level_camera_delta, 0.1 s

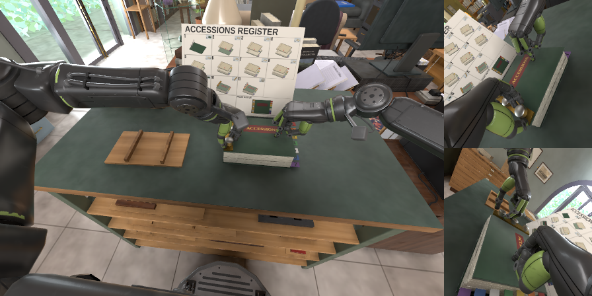R 171 373 380, -34 93 12, -88 -36 31, 0, tips 21 44 80, 17 51 125, 6 44 75, -10 40 66, -20 34 61. L 20 360 345, 0 100 -1, -64 -1 -77, 27, tips 15 -26 125, 23 -68 125, 6 -68 126, -10 -42 61, -22 -40 55. Base. Head 7 49. Camera 442, 0 75 66, 100 0 0

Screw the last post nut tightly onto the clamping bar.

R501510498499500498500t500500500i500497499m500499499r500500500l500500500 L503500501500447500499t500500500i500500500m500500500r500502504l500501503 B500500500
